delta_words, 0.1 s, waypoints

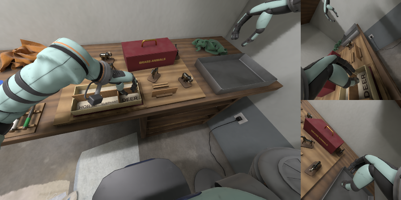R 312 153 356, 0 100 0, -24 0 97, 32, tips 13 17 104, 18 62 105, 4 62 105. L -63 310 239, 8 99 6, -80 10 -59, 16, tips 13 -25 105, 17 -53 105, 4 -54 106. Base. Camera 399, 5 84 54, 100 -6 0

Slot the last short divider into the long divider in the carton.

R right 1 tipaway 0 open 1t500500500i500500500m500500500 L right 50 away 10 ccw 24t500500500m500500500 B500500500
